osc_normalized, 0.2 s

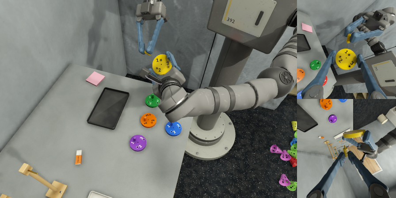R 536 -184 378, 73 42 -54, -29 91 31, 10. L 519 -129 327, -66 -68 -32, -68 35 65, 73. Camera 982 185 873, -46 -37 -80, -62 78 -1

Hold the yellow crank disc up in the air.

[0.000, 0.000, 0.000, 0.000, 0.000, 0.000, 1.00, 0.000, 0.000, 0.000, 0.000, 0.000, 0.000, 0.01]
